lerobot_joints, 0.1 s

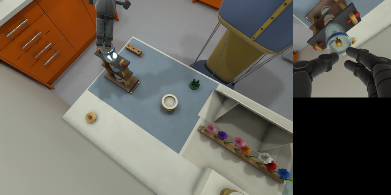R joints 134 55 -124 120 -64 -1 90, 772 -322 341, 48 8 -88, 39 88 29, 12, tips 0 -18 177, 15 17 179, -15 16 178. Torso joints 630. Base. Camera 885 102 782, -18 -27 -94, -76 65 -4
{"j1.pos": 133.9, "j2.pos": 55.1, "j3.pos": -123.5, "j4.pos": 120.2, "j5.pos": -63.9, "j6.pos": -0.9, "j7.pos": 90.3, "grip.pos": 8, "thumb_x.pos": 0.0, "thumb_y.pos": -18.4, "thumb_z.pos": 176.7, "index_x.pos": 15.2, "index_y.pos": 17.2, "index_z.pos": 178.6, "middle_x.pos": -15.2, "middle_y.pos": 15.6, "middle_z.pos": 178.1, "t1.pos": 630.0, "forward.pos": 0.0, "left.pos": 0.0, "turn_left.pos": 0.0}

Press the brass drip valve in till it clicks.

{"j1.pos": 133.9, "j2.pos": 55.0, "j3.pos": -123.5, "j4.pos": 120.2, "j5.pos": -63.9, "j6.pos": -1.0, "j7.pos": 90.4, "grip.pos": 9, "thumb_x.pos": 0.0, "thumb_y.pos": -20.3, "thumb_z.pos": 176.7, "index_x.pos": 15.2, "index_y.pos": 18.5, "index_z.pos": 178.6, "middle_x.pos": -15.2, "middle_y.pos": 18.5, "middle_z.pos": 178.0, "t1.pos": 630.1, "forward.pos": 0.0, "left.pos": -0.1, "turn_left.pos": 0.0}
